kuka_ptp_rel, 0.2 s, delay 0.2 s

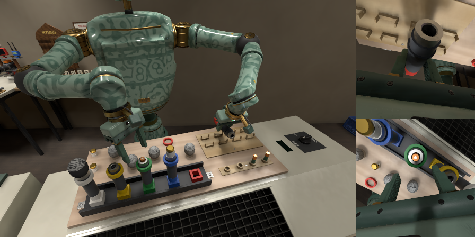R joints 83 18 -79 80 107 -103 48, 539 -44 167, 14 13 -98, 71 -71 1, 65. L joints 90 49 -108 86 138 -107 68, 414 319 82, -42 -1 -91, 0 -100 1, 32. Torso joints 410. Base. Camera 902 18 523, -80 17 -58, 23 97 -4

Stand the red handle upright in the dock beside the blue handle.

R: PTP_REL {A1 -1.00, A2 6.15, A3 -2.10, A4 10.54, A5 -0.49, A6 -0.24, A7 4.87}
L: PTP_REL {A1 0.15, A2 0.51, A3 1.96, A4 4.88, A5 -8.44, A6 5.73, A7 2.66}
L: GRIP(22.3)
